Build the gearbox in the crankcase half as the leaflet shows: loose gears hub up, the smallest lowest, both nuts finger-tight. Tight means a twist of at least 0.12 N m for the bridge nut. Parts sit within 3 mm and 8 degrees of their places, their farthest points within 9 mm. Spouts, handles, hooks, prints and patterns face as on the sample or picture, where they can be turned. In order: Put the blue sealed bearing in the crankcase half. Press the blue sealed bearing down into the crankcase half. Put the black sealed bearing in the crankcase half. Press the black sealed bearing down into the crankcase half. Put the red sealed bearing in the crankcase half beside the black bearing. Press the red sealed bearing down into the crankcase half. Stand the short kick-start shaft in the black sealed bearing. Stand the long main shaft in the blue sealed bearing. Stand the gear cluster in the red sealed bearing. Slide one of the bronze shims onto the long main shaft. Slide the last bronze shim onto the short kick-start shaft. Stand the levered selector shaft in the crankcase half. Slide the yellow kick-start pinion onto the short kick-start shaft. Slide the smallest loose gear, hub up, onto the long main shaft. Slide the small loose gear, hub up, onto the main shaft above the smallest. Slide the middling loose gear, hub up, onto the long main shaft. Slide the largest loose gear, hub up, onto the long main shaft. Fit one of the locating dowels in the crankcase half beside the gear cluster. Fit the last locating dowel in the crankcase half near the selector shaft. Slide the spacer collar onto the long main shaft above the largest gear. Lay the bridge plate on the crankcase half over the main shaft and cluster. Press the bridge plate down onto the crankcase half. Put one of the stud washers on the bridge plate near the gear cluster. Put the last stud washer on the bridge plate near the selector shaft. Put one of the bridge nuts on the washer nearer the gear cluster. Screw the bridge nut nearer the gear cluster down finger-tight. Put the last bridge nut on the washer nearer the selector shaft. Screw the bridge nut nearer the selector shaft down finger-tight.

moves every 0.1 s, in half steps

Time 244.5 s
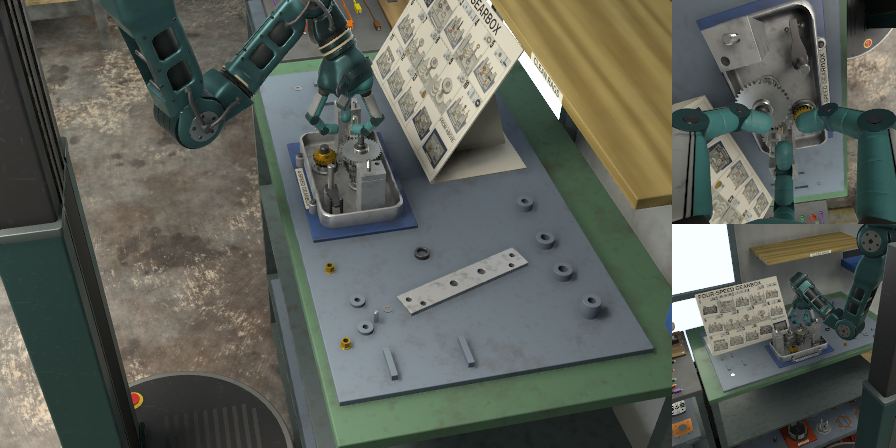C542 R504730570500600502416498554027t500478636i519511637m481511636e442702543

R492500393497506500500
R496500392498506501500
R502500393498506501500
R507500394499506498500
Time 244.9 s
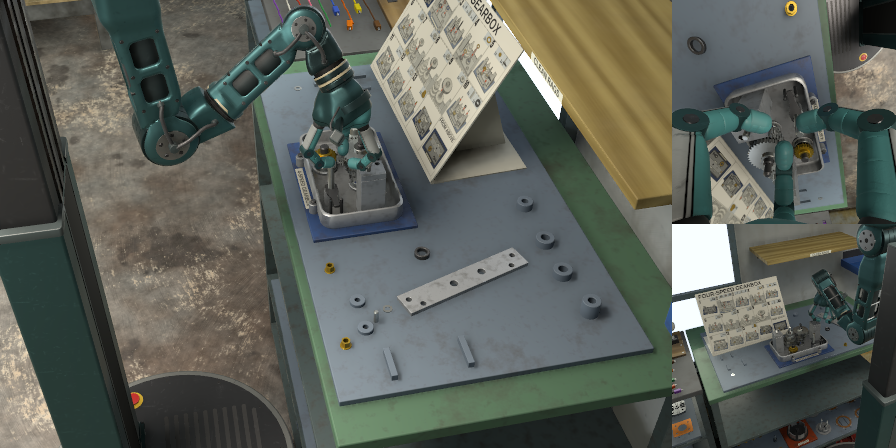C542 R503730549499600502418498557027t500478636i519511637m481511636e435703536

R513500392499506498500
R519500393497504500500
R524500394497504500500
R528504396497506500500
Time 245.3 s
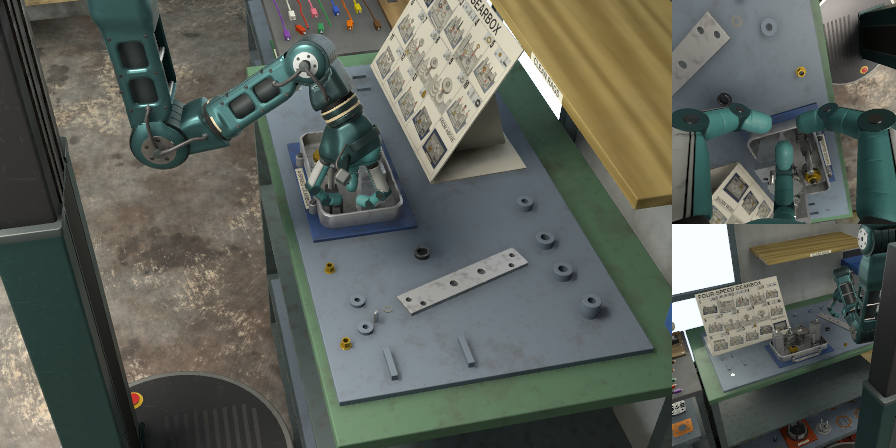C542 R506730525500600502420499560027t500478636i519511637m481511636e435703534

R531514399497506500500
R529528403497506500500
R527550414
R523568429499504498500
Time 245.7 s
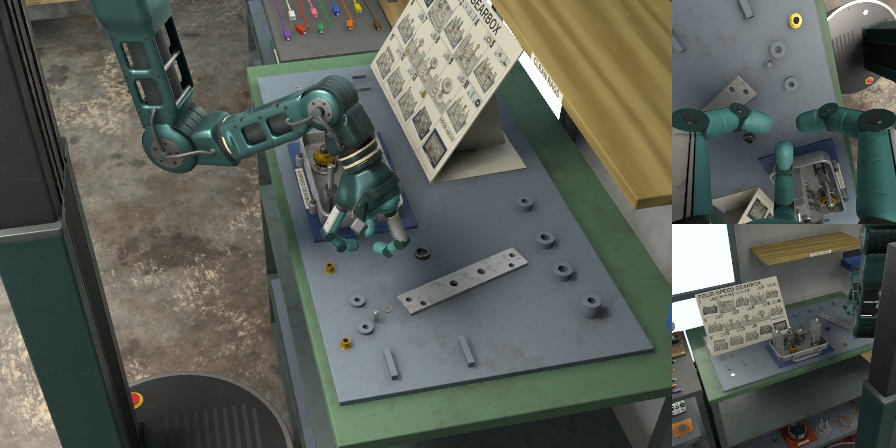C542 R513736501499600501423499564027t500478636i519511637m481511636e441702531

R516578451499504498500
R510578473497504500500
R505566489
R500548497
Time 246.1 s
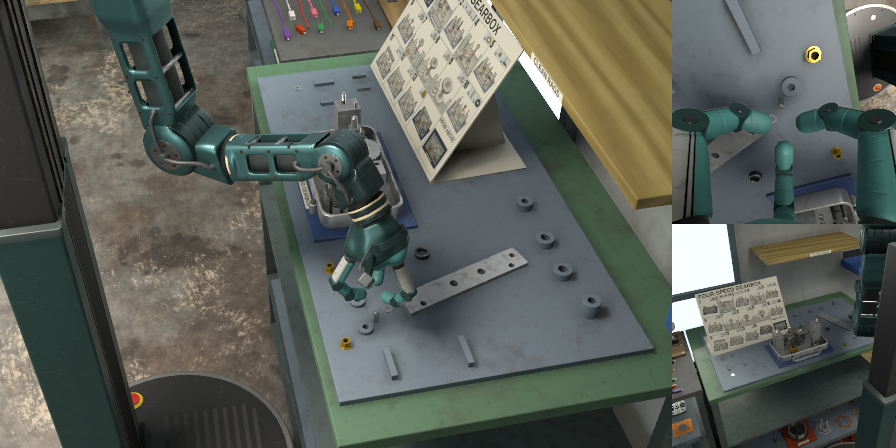C542 R515752494499600500425499566027t500478636i519511637m481511636e442702530

R500526500499500498500
hold
hold
hold
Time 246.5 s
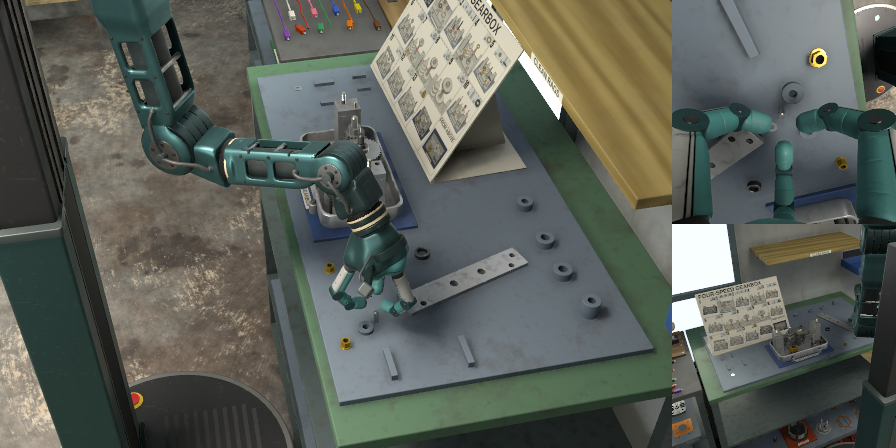C542 R515755493500600500425500566027t500478636i519511637m481511636e441702530

R502514499t500505501i496497500m504498500
R505528496
R506528498t500505500i496497500m504498500
R503520500t500504500i495497500m504498500
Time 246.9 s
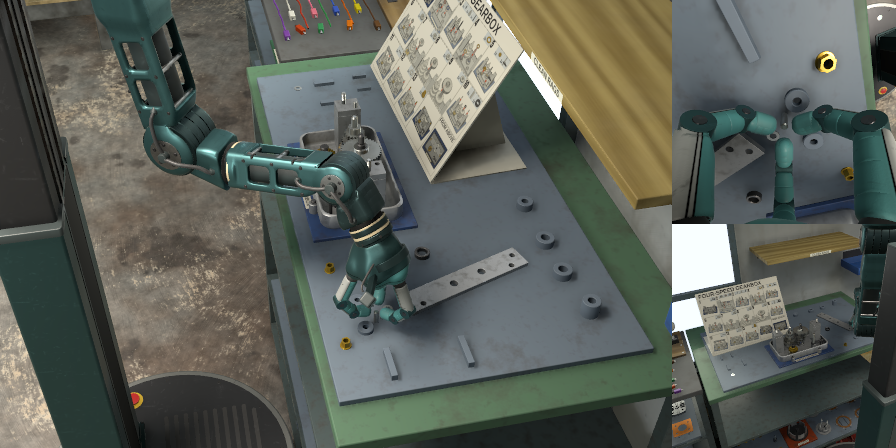C542 R516760493500600500425500566018t500483637i515509637m485509636e442702530

R500514500t500504500m504498500
R498508501t500504500i495497500m504498500
Rt500504500i495497500m504497500
R500500500t500505500i495497500m504497500
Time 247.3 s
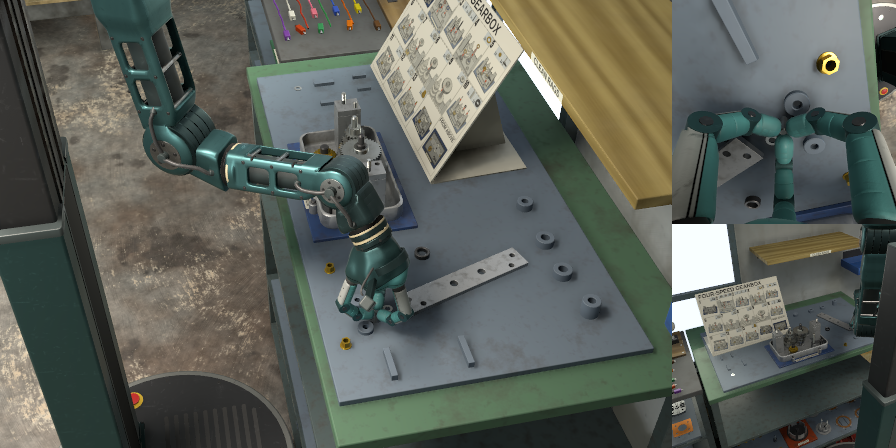C542 R516762493500600500425500566006t500488637i509505637m490506637e442702530

Rt500505500i495497500m504497500
Rt500500499i499499499m501500499
Rt500506494i490494491m510494492
Rt500513488i481489481m518489482
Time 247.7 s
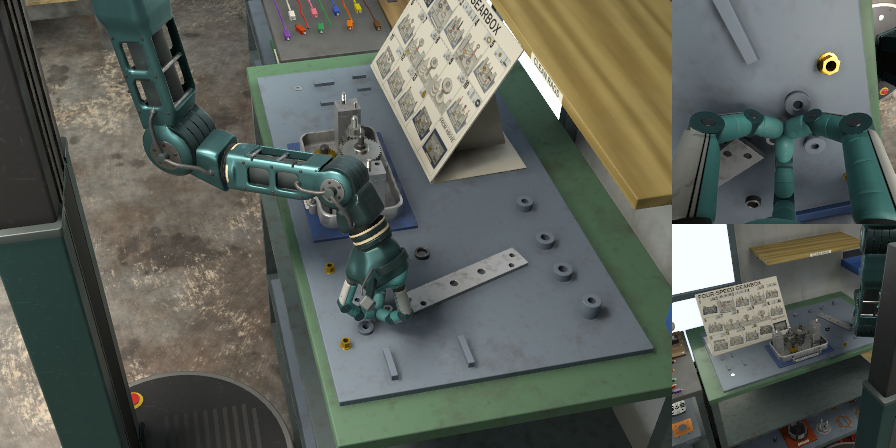C542 R516762493500600500425500566003t500490636i507504636m491505636e442702530

Rt500518484i477487474m523487475
Ri477487475
R500498500i478487476
R500482500
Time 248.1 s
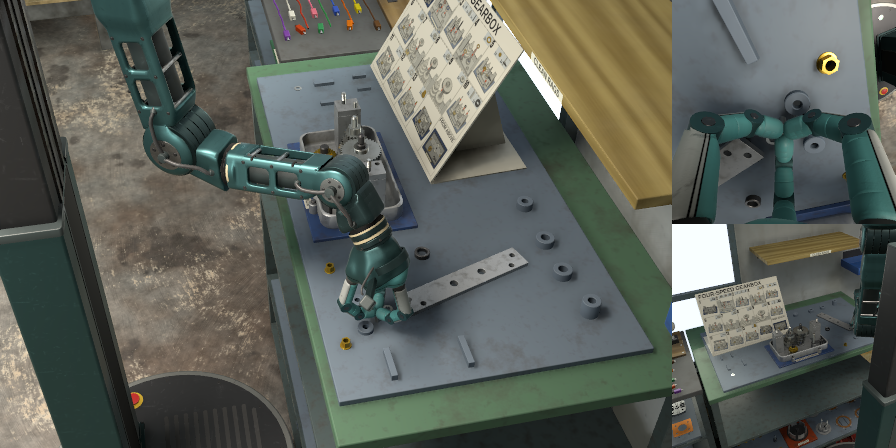C542 R516761493500600500425500566002t500490636i507504636m491505636e442702530

R500462500500502500500t500517486i479488478m522487477
R501440502500504500500t500513490i483490484m518489483
R502424506500506500500
R504410512500508500500t500514489i482490483m519489482
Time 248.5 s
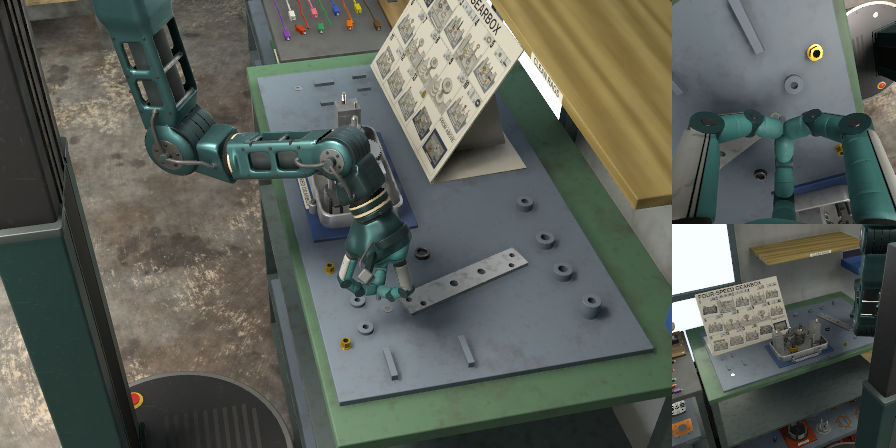C542 R516747494500600500427500569002t500490636i507504636m491505636e443702529

R508406521500508500500t500515487i480489480m521488479
R518420542500510500500t500517486i478488477m523487476
R527442564501512502500t500518485i478487476m524486475
R531470581501512502500
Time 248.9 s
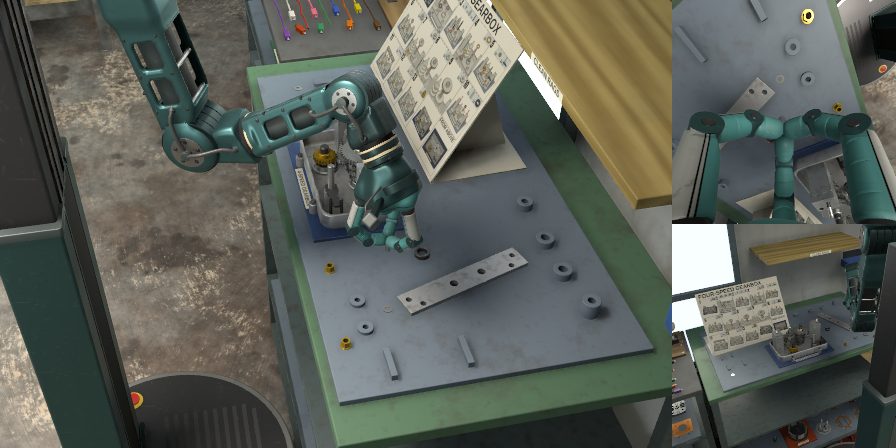C542 R521731505501600500433501574002t500490636i507504636m491505636e449701530

R534490591500512500500
R530500599500514500500t500515488i481489481m520488479
R523500600501514502500t500513490i483491484m518489483
R511498601501512502500
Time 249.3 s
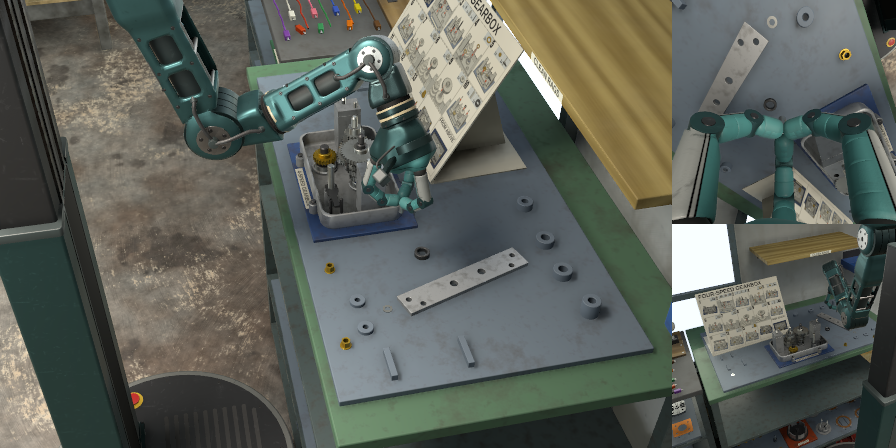C542 R526731527500600499441500581002t500490636i507504636m491505636e455700535

R499500602502512499500
R485500599502510499500
R475500595501510502500
R472500584501508502500
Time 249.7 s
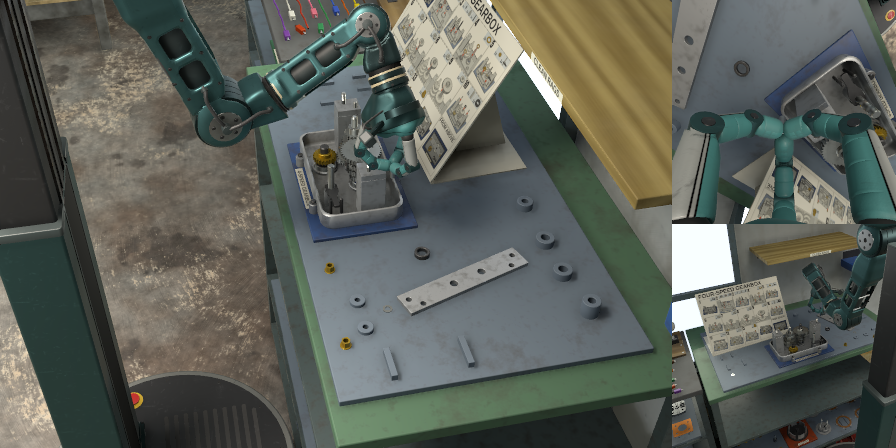C542 R523731548500600499448501585002t500490636i507504636m491505636e456699543

R474500570501506502500t500514489i481489482m520488480
R481506553i482490482m519488480
R487510534500502500500t500512490i483491484m518489482
R495508516m518489482
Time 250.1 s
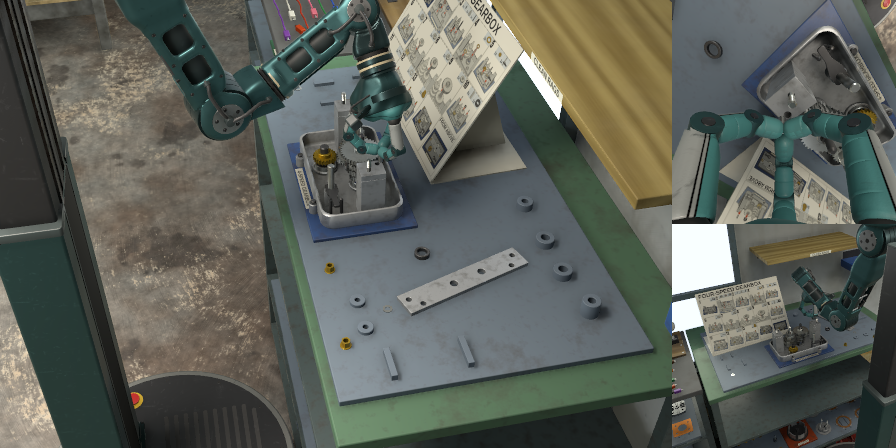C542 R519732558500600499450501587002t500490636i507504636m491505636e455699547

R498502504503500500500m518489482
hold
hold
R497502500501500502500
